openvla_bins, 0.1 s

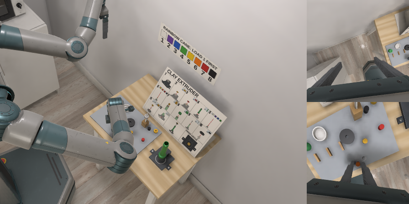R -212 162 1583, -13 57 81, 21 81 -54, 30. L -300 -410 1625, -14 57 81, 51 74 -43, 128. Base. Camera 1434, 13 -57 -81

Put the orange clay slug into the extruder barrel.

128 128 128 128 128 128 60 128 128 128 128 128 128 255 128 128 128
